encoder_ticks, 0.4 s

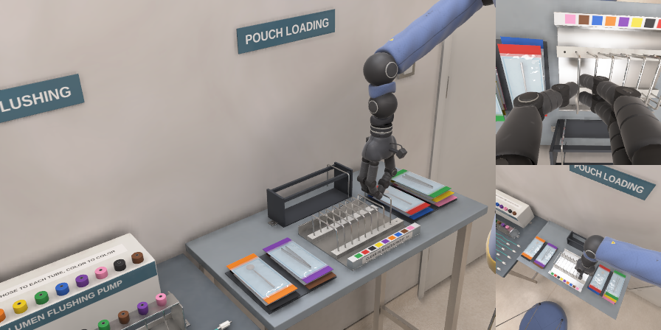R joints 99 54 -123 126 -65 -10 87, 563 -302 115, 0 2 -100, 32 95 2, 0, tips 0 -12 176, 15 10 178, -15 11 178. Torso joints 858. Base. Camera 21 936 859, 57 -69 -44, -79 -61 -6
3178,2658,650,3483,1305,1937,3043,0,0,-12,176,15,10,178,-15,11,178,858,0,0,2048

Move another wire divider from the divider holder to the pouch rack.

3171,2657,650,3480,1309,1932,3041,0,0,-4,173,15,4,176,-15,4,175,858,0,0,2048
